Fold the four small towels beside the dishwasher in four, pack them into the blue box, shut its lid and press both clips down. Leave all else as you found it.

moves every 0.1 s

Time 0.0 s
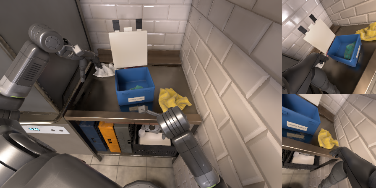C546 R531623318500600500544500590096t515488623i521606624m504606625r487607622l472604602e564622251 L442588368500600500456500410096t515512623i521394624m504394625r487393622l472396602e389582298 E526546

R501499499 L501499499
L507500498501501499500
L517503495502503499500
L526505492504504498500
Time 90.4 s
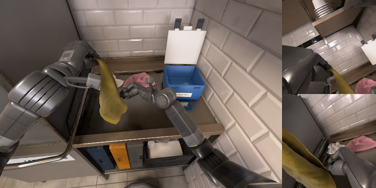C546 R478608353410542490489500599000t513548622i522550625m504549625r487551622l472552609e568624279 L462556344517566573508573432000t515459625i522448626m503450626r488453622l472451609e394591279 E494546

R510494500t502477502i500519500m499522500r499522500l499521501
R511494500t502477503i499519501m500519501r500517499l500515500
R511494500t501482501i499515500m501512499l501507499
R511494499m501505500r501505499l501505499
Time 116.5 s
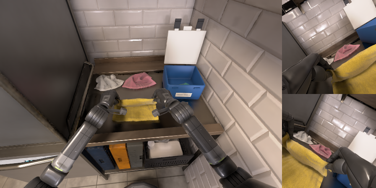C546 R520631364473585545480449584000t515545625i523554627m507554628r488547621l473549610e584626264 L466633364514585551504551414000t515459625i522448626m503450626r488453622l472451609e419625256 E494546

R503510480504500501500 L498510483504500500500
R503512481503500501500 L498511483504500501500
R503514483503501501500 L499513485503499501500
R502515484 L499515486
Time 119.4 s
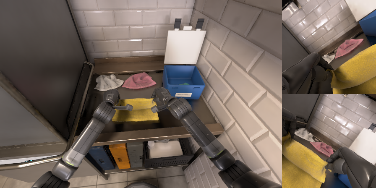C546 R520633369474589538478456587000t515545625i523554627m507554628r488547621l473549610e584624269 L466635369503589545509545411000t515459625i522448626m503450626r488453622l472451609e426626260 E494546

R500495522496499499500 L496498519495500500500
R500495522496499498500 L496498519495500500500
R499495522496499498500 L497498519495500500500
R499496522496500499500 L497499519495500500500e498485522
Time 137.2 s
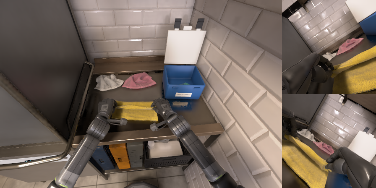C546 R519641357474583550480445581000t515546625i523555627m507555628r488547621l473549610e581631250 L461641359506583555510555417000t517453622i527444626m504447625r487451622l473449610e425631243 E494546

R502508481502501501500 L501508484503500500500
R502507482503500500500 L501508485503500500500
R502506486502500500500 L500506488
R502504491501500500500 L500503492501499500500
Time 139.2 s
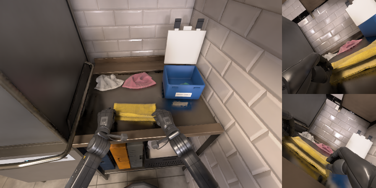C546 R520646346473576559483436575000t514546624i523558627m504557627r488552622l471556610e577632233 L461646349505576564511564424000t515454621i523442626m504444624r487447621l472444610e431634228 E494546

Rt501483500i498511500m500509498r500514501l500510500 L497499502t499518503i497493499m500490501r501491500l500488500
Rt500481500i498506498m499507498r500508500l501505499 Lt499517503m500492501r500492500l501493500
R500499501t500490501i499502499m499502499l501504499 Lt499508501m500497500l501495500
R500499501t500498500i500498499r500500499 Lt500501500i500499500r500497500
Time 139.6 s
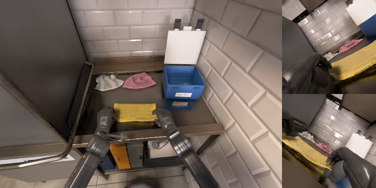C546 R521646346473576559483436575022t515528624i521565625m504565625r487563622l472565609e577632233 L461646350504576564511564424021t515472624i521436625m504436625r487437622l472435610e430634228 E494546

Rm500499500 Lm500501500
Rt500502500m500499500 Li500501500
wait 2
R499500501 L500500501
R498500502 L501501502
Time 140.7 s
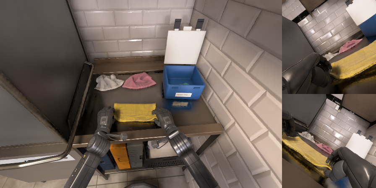C546 R520646347473576559483436575019t515530624i521563625m504564625r487564622l473566609e577632233 L461646350504576564511564424018t515470624i521437625m504436625r488436622l472434610e430634229 E494546

R508498499498499500500 L494498498498499501500
R513496498496499499500 L490496496495498501500
R516494497494500498500 L488494495493498501500
R516490499492499497500 L487491496492498502500
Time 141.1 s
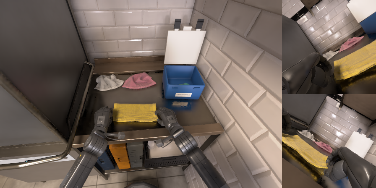C546 R525645346474580554481441578019t515530624i521563625m504564625r487564622l473566609e584630235 L457645348502580560512559420018t515470624i521437625m504436625r488436622l472434610e425633229 E494546

R513487501491498495500e532488524 L489487498490498502500
R508483504490498493500e527487532 L493483502488499502500
R503480506488498492500 L498481505486500502500
R501478507488497491500 L499478507485501501500
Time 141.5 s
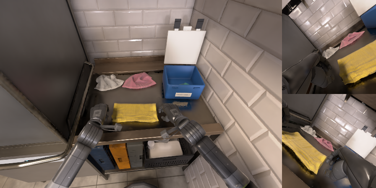C546 R530638346480589540474456586019t515530624i521563625m504564625r487564622l473566609e595625249 L454638348498589545512545411018t515470624i521437625m504436625r488436622l472434610e419630239 E494546

R500478507488497491500 L499478508485501501500
R500480506490497492500 L499480506487501502500
R500486503492498494500 L500485504491500501500
R500491501495499497500 L500491501495500500500
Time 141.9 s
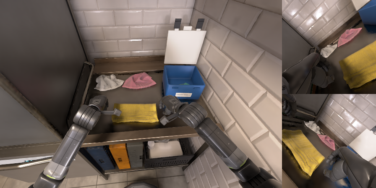C546 R530631348490596526466472590019t515530624i521563625m504564625r487564622l473566609e597620263 L454631349497596527510527404018t515470624i521437625m504436625r488436622l472434610e420627253 E494546

hold
hold
L499499500
R500499500
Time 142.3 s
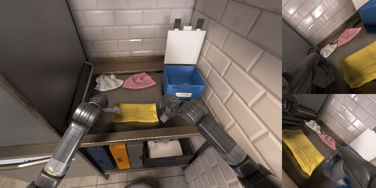C546 R530630348490597524466474590019t515530624i521563625m504564625r487564622l473566609e597619265 L454630349497597526510526404018t515470624i521437625m504436625r488436622l472434610e420626255 E494546

R496499501500498499500t500497500i500504500m500503500r500504500l500503500 L499497499
R488499502499494499500 L499493498501500500500
R479498504498490498500i500503500 L499488497502500499500
R472497506497488498500 L499484497502500498500
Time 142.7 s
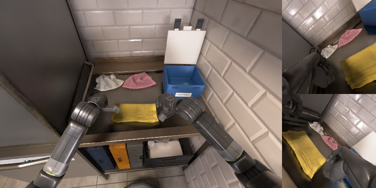C546 R525629349490597522458476587024t515527624i521567625m504566625r487567622l473569609e595619270 L453627349498596527510527404018t515470624i521437625m504436625r488436622l472434610e419626255 E494546

R468498506496486497500 L498482497502501498500
R468498505496485497500 L498481496502501498500
R468497505497485498500 L498481496502500498500
R469498505497485498500 L498481496502500498500
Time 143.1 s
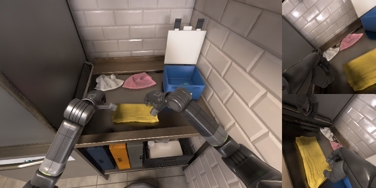C546 R511629351490599514438483577025t515527624i521567625m504566625r487568622l473569609e588616281 L453619347501595530510530405018t515470624i521437625m504436625r488436622l472434610e419625256 E494546

R469498506496485497500 L498481496502501498500
R468498506496485497500 L498482496502501498500e494496505
R469499505497486498500 L499482496502500498500
R470502504497486497500 L499481496502500498500
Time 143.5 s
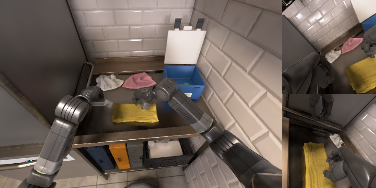C546 R498629353493600506422490562025t515527624i521567625m504566625r487568622l473569609e578612292 L452611346504594533511532406018t515470624i521437625m504436625r488436622l472434610e417624258 E494546

R470504504498485496500 L499480495503501498500
R471506504499485496500 L498482495
R471508504499485496500 L499481495502500498500
R471509504499486496500 L499481496503500498500
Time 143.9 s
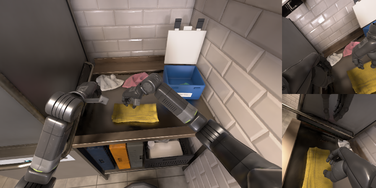C546 R485632355499600502409498542025t515527624i521567625m504566625r487568622l473569609e566607300 L452603344507593536511535407018t515470624i521437625m504436625r488436622l472434610e417623260 E494546

R471509503499486496500 L499481495503500498500
R471508503499486496500 L499481495502501498500
R472508503499485496500 L499481496502501498500
R472509503499485496500 L499481496502500498500
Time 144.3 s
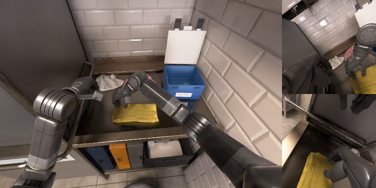C546 R472637357505600500402505521025t515527624i521567625m504566625r487568622l473569609e552601306 L451595343510591540511538408018t515470624i521437625m504436625r488436622l472434610e416621263 E494546

R473511503499486496500 L500482495502500498500
R476515503499487497500e467476509 L500481495502501498500
R484516502499491498500e477478508 L499484496502501499500
R494515502e488488504 L500488497
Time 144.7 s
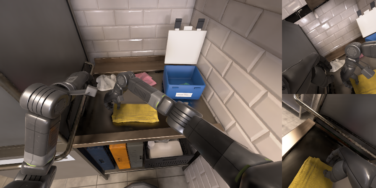C546 R462643358511599499401511502025t515527624i521567625m504566625r487568622l473569609e538591309 L451588341513590542512541409018t515470624i521437625m504436625r488436622l472434610e417619267 E494546

R499513500e496496501 L502492498501500500500
R501509499e499498500
R502506499e499499501
R501505499e499499501
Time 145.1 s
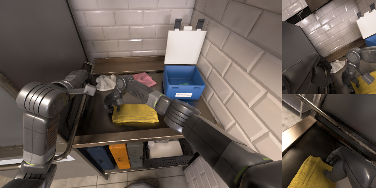C546 R461648359510599499401510502025t515527624i521567625m504566625r487568622l473569609e537590309 L451586341513589543512542410018t515470624i521437625m504436625r488436622l472434610e416618268 E494546

R501504499e499499501 L500499499
hold
hold
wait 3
L502498498
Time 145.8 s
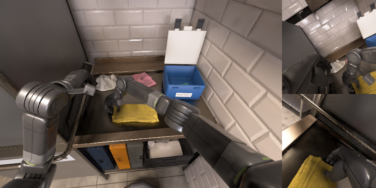C546 R461649359510599499401510502025t515527624i521567625m504566625r487568622l473569609e537590310 L451586341513589543512542410018t515470624i521437625m504436625r488436622l472434610e416618268 E494546

hold
L502499498
hold
L502499499
Rt500503500i500498500m500498500r500497500l500497500
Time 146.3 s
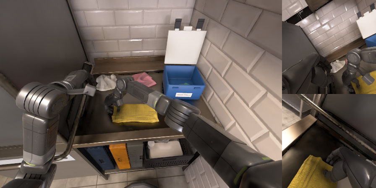C546 R461649359510599499401510502025t515527624i521567625m504566625r487568622l473569609e537590310 L451586341513589543512542410018t515470624i521437625m504436625r488436622l472434610e417618268 E494546

R501501499t500506500i500495500m500495500r500494500l500495500
Rl500495500
R501501499t500505500i500495500m500495500r500494500l500494500
Rt500506500i500495500m500495500r500494500l500494500
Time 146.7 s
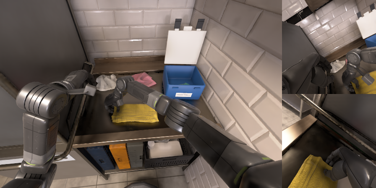C546 R461649359511599500401511502017t515530625i521562625m504562625r487561622l473563609e537590310 L451586341513589543512542410018t515470624i521437625m504436625r488436622l472434610e416618268 E494546

Ri500495500m500495500r500494500l500494500
Rt500502500i500494500m500495500r500494500l500494500
Rt500501499i500494500m500495500r500494500l500494500
Ri500493500m500494500r500494500l500494500
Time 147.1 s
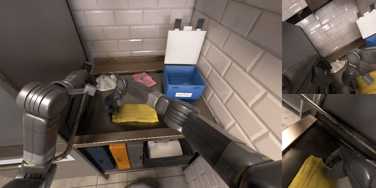C546 R461649359511599500401511502011t515531625i521557626m504556626r487554622l472556610e536589310 L451586341513589543512542410018t515470624i521437625m504436625r488436622l472434610e416618268 E494546

R501502499i500493499m500494500r500494500l500494500
Ri500492498m500494499r500495499l500495500
Ri499493498m500494499
Rt502515496i499492497m501496498
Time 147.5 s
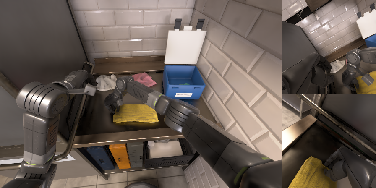C546 R461649359511599500401511502006t514530625i522550625m503550626r487548621l472550610e536590310 L451586341513589543512542410018t515470624i521437625m504436625r488436622l472434610e417618268 E494546

Rt503529490i498487494m501493496
Rt505540482i498481491m501490494
Rm501490494
Ri498480490m502489494
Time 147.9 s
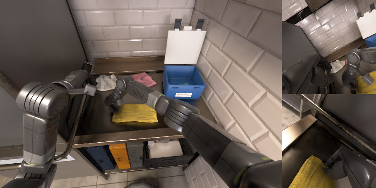C546 R461649359511599499401511502001t514534624i520549625m502550625r487547621l473549610e536590310 L451586341513589543512542410018t515470624i521437625m504436625r488436622l472434610e416618268 E494546

Rt506538482i498479490
Ri498479489m503488494
R501501499
R502498499500500501500t506539481i497479489e506498503
R503493499500500503500e512497505
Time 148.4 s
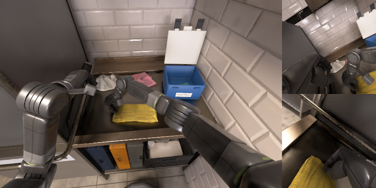C546 R461649359510599500401510502000t515534624i521549625m502549626r487547621l473549610e537589310 L451586341513589543512542410018t515470624i521437625m504436625r488436622l472434610e417618268 E494546

R505488499500500505500e517497505
R507484499500500506500e519498505
R509483498500500505500
R510484498500500505500m504488494
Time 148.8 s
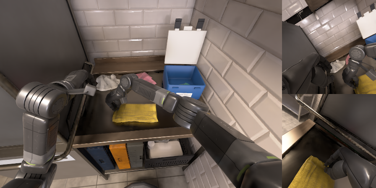C546 R463643359503600500400503502000t515535624i522550625m502549626r487547621l473549610e546588312 L451586341513589543512542410018t515470624i521437625m504436625r488436622l472434610e417618268 E494546

R510485499500500505500
R510486499500500505500
R508488499500500504500
R507491499
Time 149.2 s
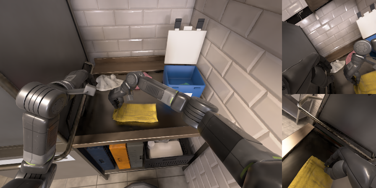C546 R467638359496600500400496502000t515534624i522550625m502549626r487547621l473549610e553589312 L451586341513589543512542410018t515470624i521437625m504436625r488436622l472434610e416618268 E494546

R503495499500500501500
hold
R501499499
hold
R501499499
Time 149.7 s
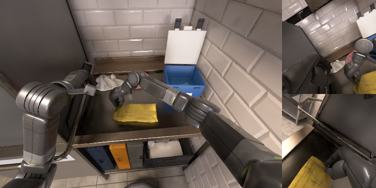C546 R468637358495600500400495502000t515535624i522550625m502549626r487547621l473549610e554589312 L451586341513589543512542410018t515470624i521437625m504436625r488436622l472434610e417618268 E494546

R497502499500500499500
R493505499500500497500
R489508500500500495500
R486510500500500493500
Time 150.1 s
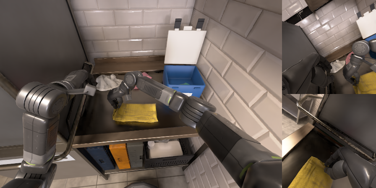C546 R465639359499600499400499502000t515534624i522550625m502549626r487547621l473549610e549589313 L451586341513589543512542410018t515470624i521437625m504436625r488436622l472434610e416618268 E494546

R487513499500500493500
R489513499500500494500e476492499
R493511499501499495500e482491500
R497507499501500496500e487493500
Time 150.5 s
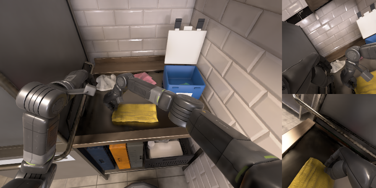C546 R460645359509600500400509502000t515534624i522549625m502549626r487547621l473549610e539585312 L451586341513589543512542410018t515470624i521437625m504436625r488436622l472434610e417618268 E494546

R500503499
R501499500500500500500
R501499499
hold
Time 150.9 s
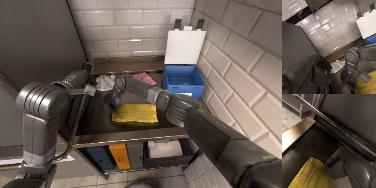C546 R460646359511599499401511502000t515535624i522549625m502549626r487547621l473549610e537585312 L451586341513589543512542410018t515470624i521437625m504436625r488436622l472434610e417618268 E494546

hold
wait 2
R502498498
hold
hold
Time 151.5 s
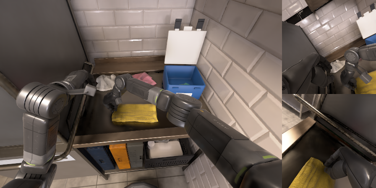C546 R460646358511599499401511502000t515535624i522549625m502549626r487547621l473549610e538585312 L451586341513589543512542410018t515470624i521437625m504436625r488436622l472434610e417618268 E494546

hold
Rt504535483i497480490m503490494r500501501l500501500
Rt502520492i499494497m502500497r499510502l499506501
Rt500496499i500514501m501516500r499517501l498520501
Rt500484500i499522500m502524500r500523500l499523500
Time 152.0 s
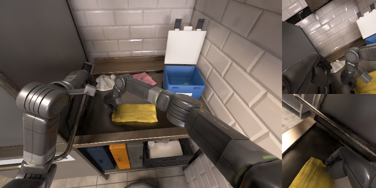C546 R460646358511599499401511502005t515536623i522556626m503557626r486559623l471561611e538585312 L451586341513589543512542410018t515470624i521437625m504436625r488436622l472434610e417618268 E494546

Rt500480501i499522500m501522500r501516499l501521499
Rt500484501i499516499m502514499
Rt500494500i500506499m501504499r501506499l501505499
hold
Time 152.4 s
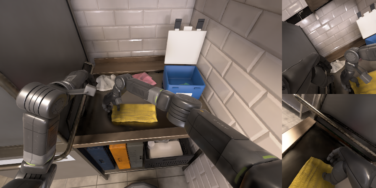C546 R460646358511599499401511502042t515518624i521575625m504575625r488573621l472577609e538585312 L451586341513589543512542410018t515470624i521437625m504436625r488436622l472434610e417618268 E494546

Rt500501500r500503500
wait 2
R502498499
R503497499e504496503
R503496499e504494504
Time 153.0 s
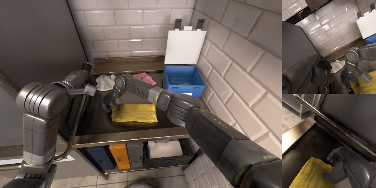C546 R460646358511599500401511502041t515519624i521575625m504574625r487575622l472577609e539584313 L451586341513589543512542410018t515470624i521437625m504436625r488436622l472434610e417618268 E494546

R502496499e503495502
R501496499e502495502
R502496499e502495502
Re502495502
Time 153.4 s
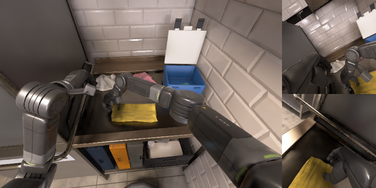C546 R461644358511599500401511502041t515519624i521575625m504574625r487575622l472577609e540582314 L451586341513589543512542410018t515470624i521437625m504436625r488436622l472434610e417618268 E494546

R503497499
R503497499
R502496499
R502496499
